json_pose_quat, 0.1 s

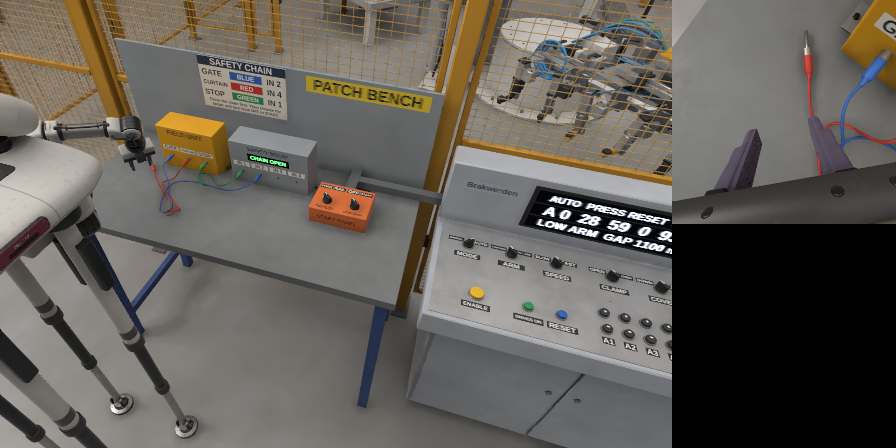R 665 115 1003, 24 29 -92, 78 -63 0, 50. Base. Camera -384 -934 1994, 69 18 -70, 29 -96 4
{"arm": {"position": [0.665, 0.115, 1.003], "rotation": [0.082, -0.885, -0.423, -0.177], "gripper": 0.050}, "base": [0.000, 0.000, 0.000]}

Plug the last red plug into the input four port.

{"arm": {"position": [0.702, 0.132, 0.993], "rotation": [0.065, -0.928, -0.311, -0.197]}}
